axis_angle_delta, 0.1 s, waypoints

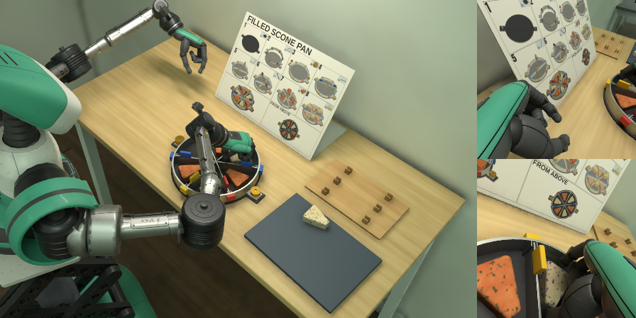R 591 -45 885, 7 -1 -100, 98 -19 7, 37, tips 16 11 125, 15 84 125, 7 43 69, -10 41 62, -21 40 56. L 616 283 983, -31 -60 -74, -90 44 2, 9, tips 15 -30 124, 16 -64 125, 6 -43 74, -10 -40 66, -21 -39 60. Base. Camera 64 -899 2002, 35 57 -75, 86 -51 1

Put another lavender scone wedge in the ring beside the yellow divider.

right position: 0.0 0.0 0.0; gripper: 3.5; thumb: 0.0 0.0 0.0; index: 0.0 -0.1 0.0; middle: 0.0 0.0 0.0; ring: 0.0 0.0 0.0; little: 0.0 0.0 0.0
left position: 0.0 0.0 0.0; rotation: 0.06 0.98 -0.17 0.2; gripper: 0.9; thumb: 0.0 0.1 0.0; index: 0.0 0.0 0.0; middle: 0.0 0.0 0.0; ring: 0.0 0.0 0.0; little: 0.0 0.0 0.0
base: 0.0 0.0 0.0
